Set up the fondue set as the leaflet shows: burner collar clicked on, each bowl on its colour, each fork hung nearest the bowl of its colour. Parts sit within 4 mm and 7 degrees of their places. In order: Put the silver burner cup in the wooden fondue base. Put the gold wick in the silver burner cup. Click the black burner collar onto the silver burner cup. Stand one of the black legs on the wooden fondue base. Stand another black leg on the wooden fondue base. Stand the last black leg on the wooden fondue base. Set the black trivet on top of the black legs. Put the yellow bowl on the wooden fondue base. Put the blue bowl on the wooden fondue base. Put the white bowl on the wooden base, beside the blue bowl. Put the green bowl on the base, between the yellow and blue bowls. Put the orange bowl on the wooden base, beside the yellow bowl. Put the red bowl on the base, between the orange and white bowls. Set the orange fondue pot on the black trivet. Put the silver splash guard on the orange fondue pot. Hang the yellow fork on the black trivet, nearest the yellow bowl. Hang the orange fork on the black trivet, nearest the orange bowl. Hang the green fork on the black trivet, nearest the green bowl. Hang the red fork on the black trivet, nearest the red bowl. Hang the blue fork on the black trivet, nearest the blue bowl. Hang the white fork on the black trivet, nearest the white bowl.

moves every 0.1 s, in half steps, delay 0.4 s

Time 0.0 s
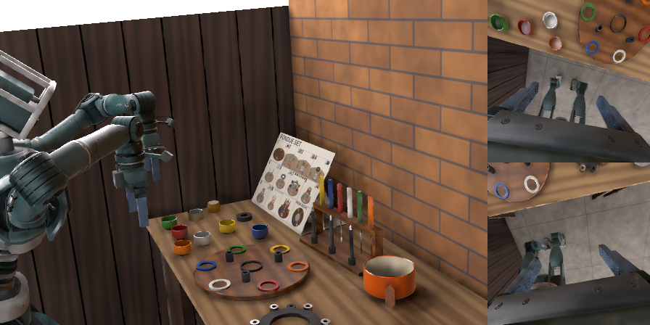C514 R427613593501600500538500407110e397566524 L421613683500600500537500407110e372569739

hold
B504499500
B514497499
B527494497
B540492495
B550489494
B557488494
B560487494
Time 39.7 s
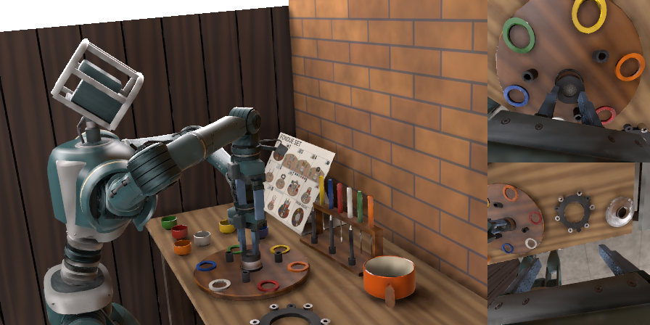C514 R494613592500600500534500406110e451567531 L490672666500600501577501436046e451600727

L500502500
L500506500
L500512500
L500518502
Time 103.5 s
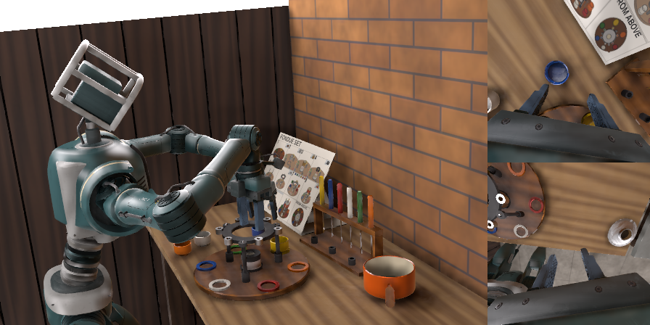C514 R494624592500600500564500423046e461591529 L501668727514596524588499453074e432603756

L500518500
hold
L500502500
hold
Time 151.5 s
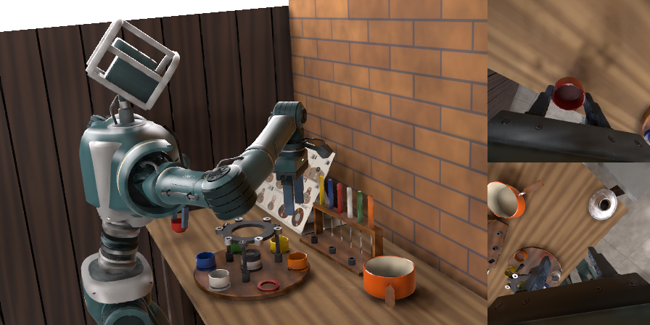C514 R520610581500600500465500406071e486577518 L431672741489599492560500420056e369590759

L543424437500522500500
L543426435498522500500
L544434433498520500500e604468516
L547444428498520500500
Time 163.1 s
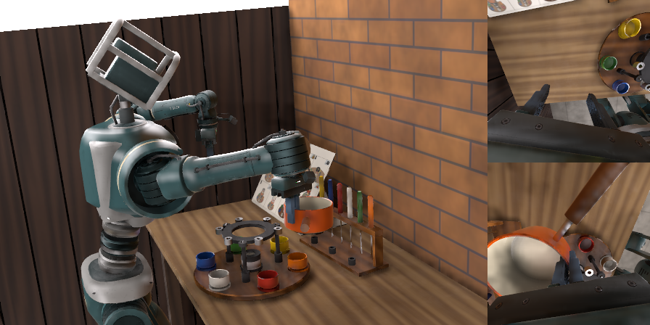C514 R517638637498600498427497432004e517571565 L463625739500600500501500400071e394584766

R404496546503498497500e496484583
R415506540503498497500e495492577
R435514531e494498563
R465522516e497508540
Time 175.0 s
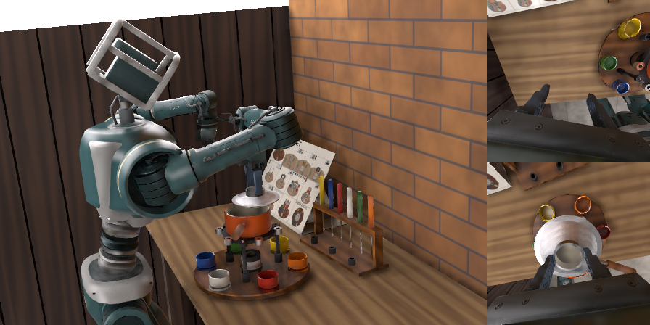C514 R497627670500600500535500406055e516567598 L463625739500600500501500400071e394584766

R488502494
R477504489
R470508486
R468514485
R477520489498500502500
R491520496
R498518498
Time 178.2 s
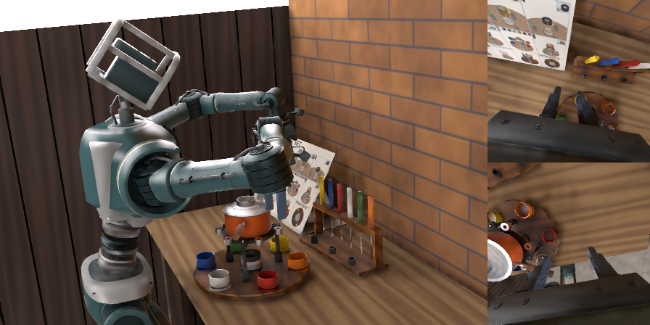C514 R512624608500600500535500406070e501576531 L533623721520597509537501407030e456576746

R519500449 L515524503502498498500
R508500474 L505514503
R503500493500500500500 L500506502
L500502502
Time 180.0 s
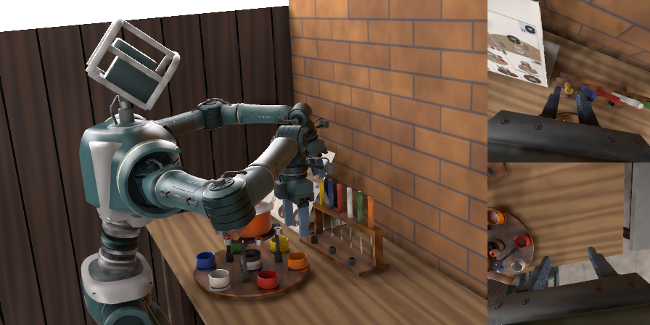C514 R521624582500600500535500406070e486583517 L551636718524596512545500411030e466583736

L500502500
L500502500
hold
hold
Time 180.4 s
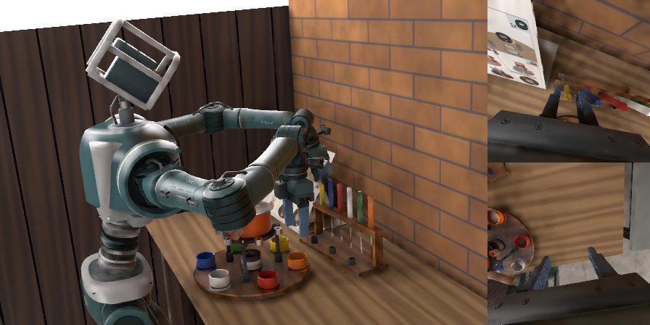C514 R521624582500600500535500406070e486583517 L552640718524596512544500410021e467585735

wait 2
L500484500
L500464500
L500438500
L500422500
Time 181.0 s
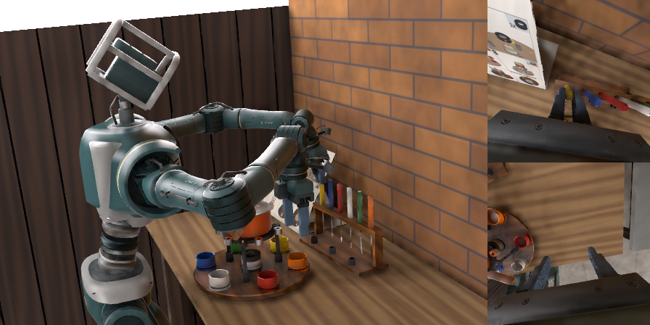C514 R521624582500600500535500406070e486583517 L552640718524596512544500410013e467585735

L502414500
L502414500
L498416498
L493420495
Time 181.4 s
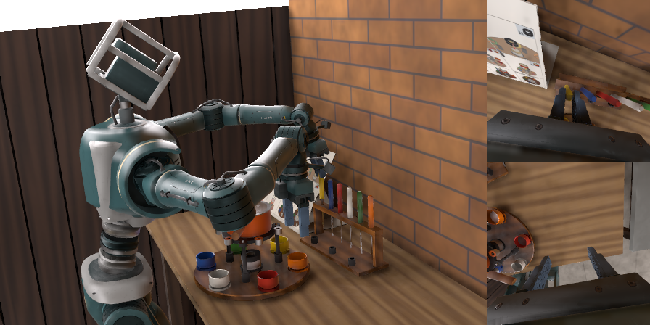C514 R521624582500600500535500406070e486583517 L552631718525596512544500410013e467579735

L478434484502508500500
L460452470502516500500
L440472454500524500500
L426486445498530500500
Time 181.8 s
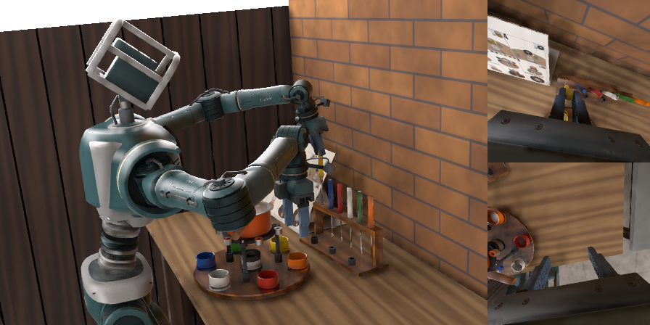C514 R521624582500600500535500406070e486583517 L551612718524596512544500410013e467571732

L418490438498532500500
L414492437500532502500e464490533
L414494437500532502500e469488525
L416494437498532502500
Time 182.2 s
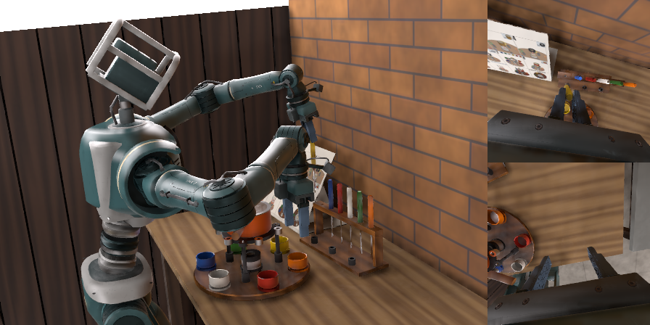C514 R521624582500600500535500406070e486583517 L541603710527596509532500405013e460567739

L416492437498534502500
L418494438500532500500
L433506449500526500500
L450518462498520502500
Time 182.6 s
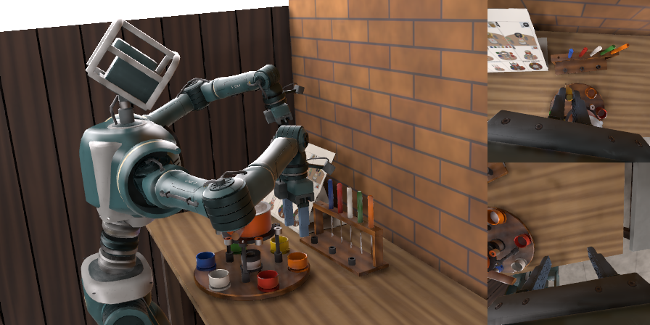C514 R521624582500600500535500406070e486583517 L523601697528596503508501400013e453565745

L475526479
L492524494
L500516500
L500508500
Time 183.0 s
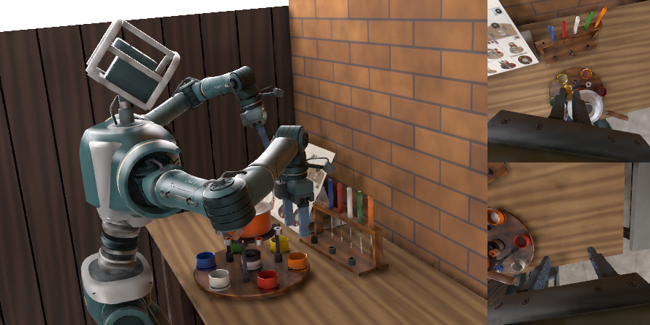C514 R521624582500600500535500406070e486583517 L508601685528596497487501401013e451566748

hold
hold
hold
hold
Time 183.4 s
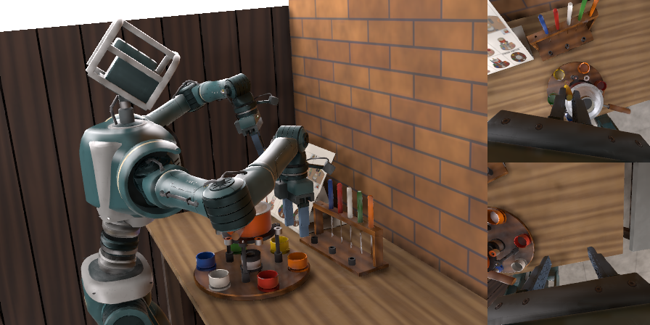C514 R521624582500600500535500406070e486583517 L506605684527596496484500401013e451567748

hold
L499508496
L498518492498502500500
L499526494
L500530498498500500500
L500542500e499512504
L498558500
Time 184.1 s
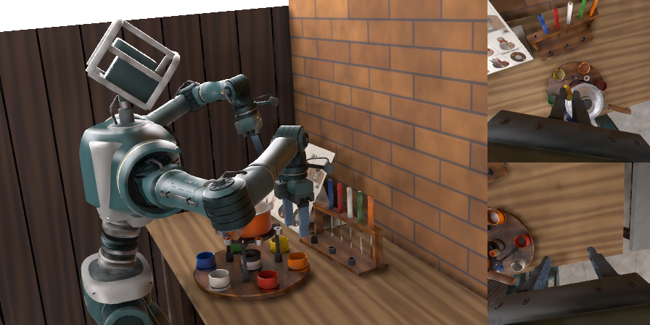C514 R521624582500600500535500406070e486583517 L505607683527596496484500401013e451568748

L498572500
L500578500
L500574500
L500564500
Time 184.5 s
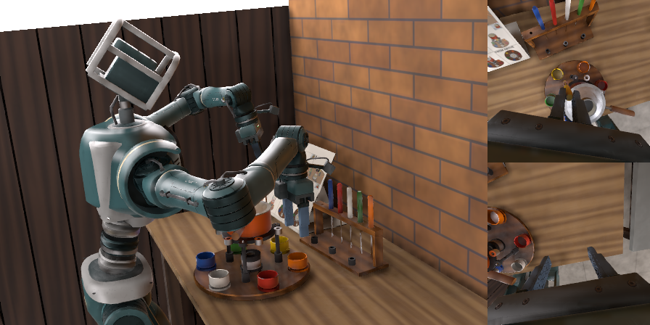C514 R521624582500600500535500406070e486583517 L505615683527596495484499401013e451572749

L498544500
L500522500
L500508500
hold
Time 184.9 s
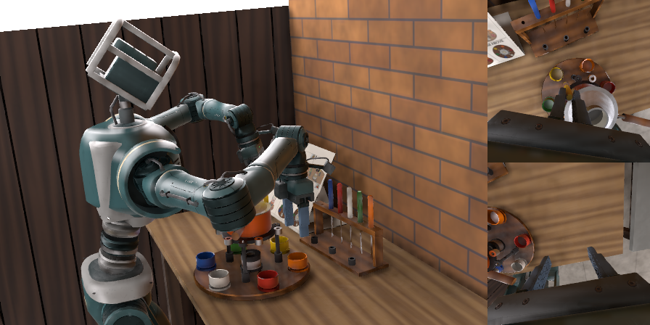C514 R521624582500600500535500406070e486583517 L505631683527596494484499401013e452580750

hold
L500502500500500500512
hold
hold
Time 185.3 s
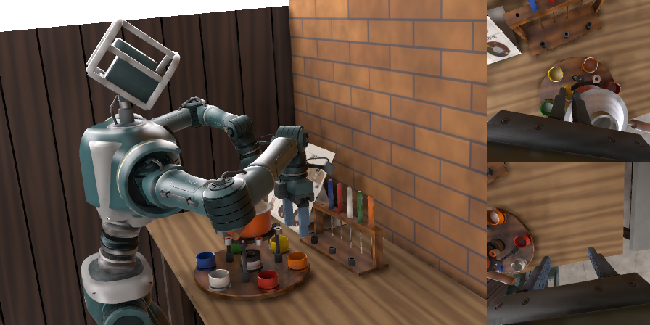C514 R521624582500600500535500406070e486583517 L505635683527596495484499401013e452581750

hold
hold
hold
R512500518500500498460 L500480500
R527500539501498496500 L498460502
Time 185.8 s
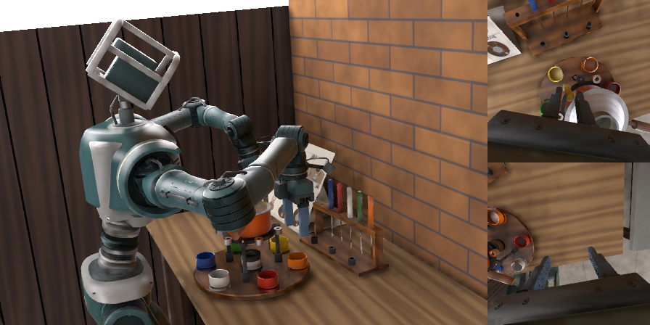C514 R521624582500600500535500406070e486583517 L505636683527596495484499401025e452581750

R545500564503496493500e553472545 L491448514500498502500
R557500579505498493500 L480450529501498504500
R563498588504498491500 L459466556502496508500
R563500590504496491500 L442488579501494512500
R564498592504496491500 L434498589501492512500
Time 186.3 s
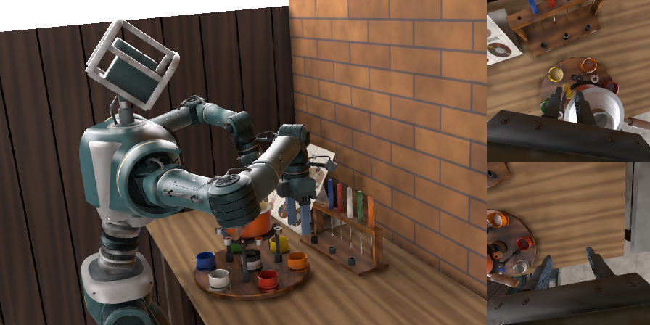C514 R525624588502600501536500407055e493580522 L505630683527596495484499401025e451578751

R563500590504496491500 L432502589501492514500e407504541
R563500590504496489500 L432502591503492514500
R563500590504496489500e539488583 L432502591503494514500
R563498590504496491500e533488585 L434500591501494514500
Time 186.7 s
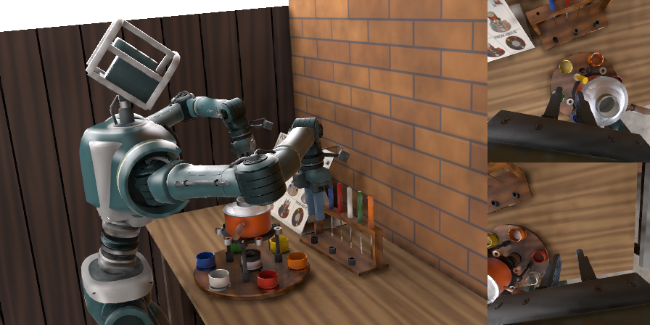C514 R538624607508600504538500407030e506575538 L495624696521598496488499401025e436578760

R563498590504496491500 L432500589501492514500
R563500590504496489500 L432502589503492514500
R563498590506496488500 L435502586503492514500
R565498590506496490500 L446502572503494512500
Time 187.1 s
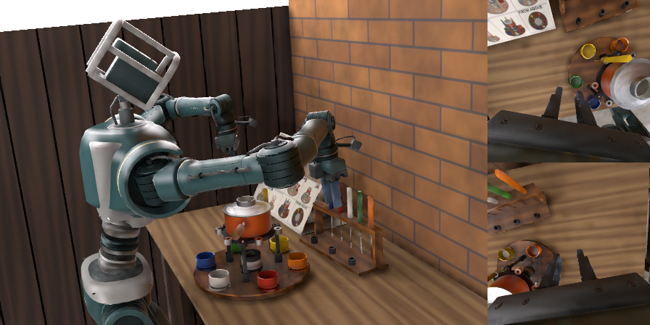C514 R551624626514599506540500409030e515573556 L481624716512599498493499400025e415580766

R563500588504496491500 L462500552502496508500
R556510576502496491500 L481500527
R544518558503498493500 L494500510
R530524532503500495500 L500500500
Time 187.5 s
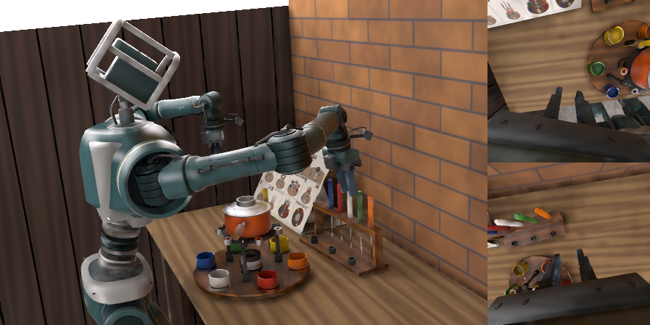C514 R565623645520598510543500410030e519574577 L467625734503600499499499400025e397584767

R515524513
R506516501
R502508500
hold
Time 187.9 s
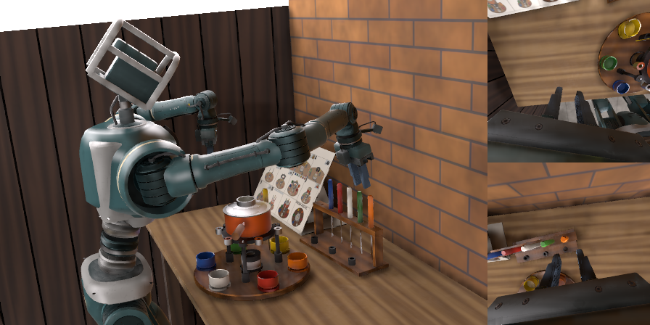C514 R575626660524596512545500410030e519577593 L463625740500600500500500400025e394585766

hold
hold
hold
hold
